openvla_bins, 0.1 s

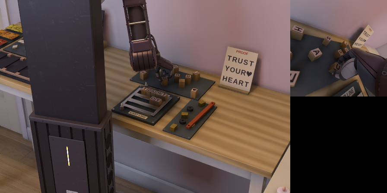R 78 -73 1996, 0 85 53, 97 -13 21, 9, tips 13 25 104, 13 56 105, 6 37 58, -8 34 53, -17 33 47. Base. Camera 1858, -1 -85 -53

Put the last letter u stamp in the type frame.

128 126 126 128 128 128 0 128 128 128 128 128 128 128 128 127 128 128 128 128 128 128 128 128 128
